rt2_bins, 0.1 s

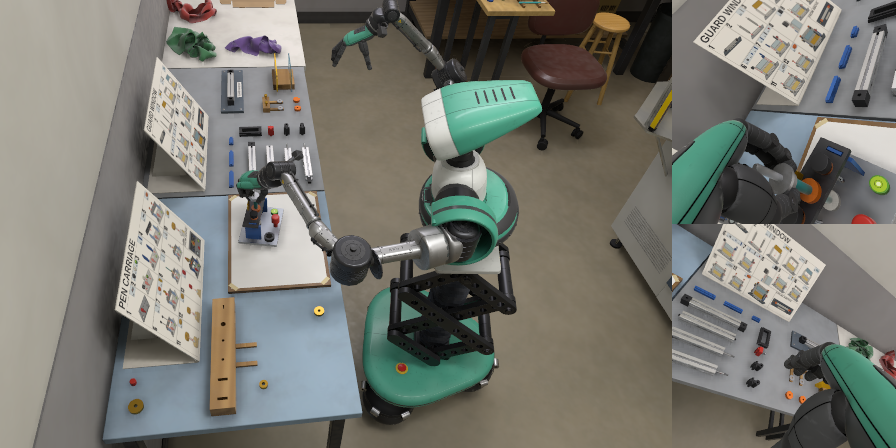R 404 -459 329, 0 1 -100, 100 0 0, 96, tips 15 -12 123, 21 106 124, 4 106 125, -13 107 122, -28 104 102. L 636 29 133, 5 -4 -100, -88 47 -6, 14, tips 15 -33 123, 24 -63 125, 6 -62 125, -10 -43 56, -22 -42 51. Base. Camera 331 1164 1286, 3 -68 -73, -99 -12 6

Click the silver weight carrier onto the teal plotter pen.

0 128 128 128 128 128 128 0 128 128 128 128 128 128 128 128 128 128 128 128 128 128 128 128 128 131 128 128 128 255 128 128 128 128 129 128 128 129 128 128 128 128 128 128 128 128 128 128
